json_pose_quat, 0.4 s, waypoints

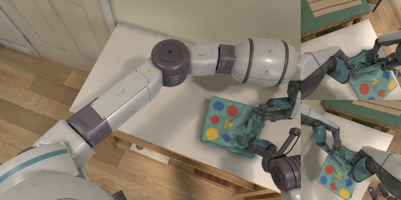R 679 30 872, -23 79 -56, 55 -38 -75, 11, tips 20 50 152, 30 79 154, 6 84 154. L 796 79 856, -69 41 -60, -30 59 75, 4, tips 21 -45 153, 30 -70 155, 6 -68 153. Base. Camera 335 -24 1743, 15 37 -92, 86 -51 -6
{"right": {"position": [0.679, 0.030, 0.872], "rotation": [0.465, -0.828, -0.309, -0.038], "gripper": 0.011, "thumb": [0.020, 0.050, 0.152], "index": [0.030, 0.079, 0.154], "middle": [0.006, 0.084, 0.154]}, "left": {"position": [0.796, 0.079, 0.856], "rotation": [0.286, 0.297, -0.843, -0.345], "gripper": 0.004, "thumb": [0.021, -0.045, 0.153], "index": [0.030, -0.070, 0.155], "middle": [0.006, -0.068, 0.153]}, "base": [0.000, 0.000, 0.000]}

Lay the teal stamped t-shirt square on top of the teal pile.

{"right": {"position": [0.679, 0.029, 0.870], "rotation": [0.464, -0.827, -0.314, -0.038], "gripper": 0.034, "thumb": [0.021, 0.031, 0.153], "index": [0.030, 0.085, 0.155], "middle": [0.006, 0.084, 0.155]}, "left": {"position": [0.797, 0.079, 0.855], "gripper": 0.035, "thumb": [0.022, -0.033, 0.154], "index": [0.030, -0.084, 0.155], "middle": [0.006, -0.091, 0.155]}}
